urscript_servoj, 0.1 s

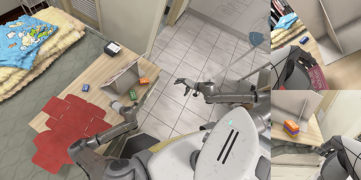R joints 6 93 -56 133 -1 -30 91, 427 -368 262, 3 13 -99, 99 15 5, 104, tips 9 -10 133, 25 111 135, 6 113 135, -11 113 131. L joints 24 35 -73 125 -6 -105 114, 459 136 180, 9 -9 -99, -83 -56 -3, 70, tips 11 -7 134, 25 -93 136, 6 -94 135, -12 -94 131. Torso joints 802. Base. Camera 171 216 1140, 36 -24 -90, -35 -93 11
servoj([0.1003, 1.6290, -0.9775, 2.3163, -0.0132, -0.5211, 1.5905]) # right
rq_move(0) # right
set_thumb([0.009, -0.010, 0.133]) # right
set_index([0.025, 0.111, 0.135]) # right
set_middle([0.006, 0.113, 0.135]) # right
set_ring([-0.011, 0.113, 0.131]) # right
servoj([0.4119, 0.6174, -1.2668, 2.1742, -0.1080, -1.8386, 1.9818]) # left
rq_move(82) # left
set_thumb([0.011, -0.007, 0.134]) # left
set_index([0.025, -0.093, 0.136]) # left
set_middle([0.006, -0.094, 0.135]) # left
set_ring([-0.012, -0.094, 0.131]) # left
set_torso([0.802])
set_base([0.000, 0.000, 0.0000])

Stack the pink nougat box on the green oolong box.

servoj([0.1010, 1.6295, -0.9778, 2.3163, -0.0121, -0.5208, 1.5901]) # right
set_index([0.025, 0.113, 0.135]) # right
servoj([0.5058, 0.5882, -1.2965, 2.1456, -0.0524, -1.7569, 1.8803]) # left
rq_move(119) # left
set_thumb([0.011, -0.021, 0.134]) # left
set_index([0.024, -0.085, 0.136]) # left
set_middle([0.006, -0.089, 0.135]) # left
set_ring([-0.012, -0.093, 0.131]) # left
set_base([0.000, 0.000, 0.0002])
